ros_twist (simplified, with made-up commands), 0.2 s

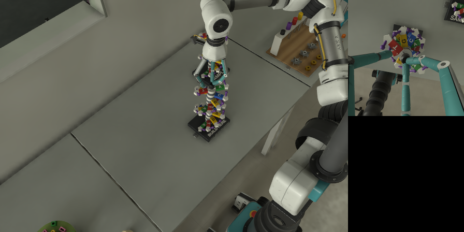R 479 -121 1067, 0 0 -100, -31 -95 0, 22, tips 0 -38 199, 6 3 199, -6 3 200. Base. Camera 35 449 1936, 42 -35 -84, -70 -71 -6

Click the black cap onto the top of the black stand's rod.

twist: {linear: {x: 0.002, y: 0.008, z: -0.020}, angular: {x: 0.00, y: 0.00, z: 0.00}}
gripper: {position: 0.021}
thumb: {thumb_x: 0.000, thumb_y: 0.000, thumb_z: 0.000}
index: {index_x: 0.000, index_y: 0.000, index_z: 0.000}
middle: {middle_x: 0.000, middle_y: 0.000, middle_z: 0.000}
cmd_vel: {linear: {x: 0.000, y: 0.000}, angular: {z: 0.00}}
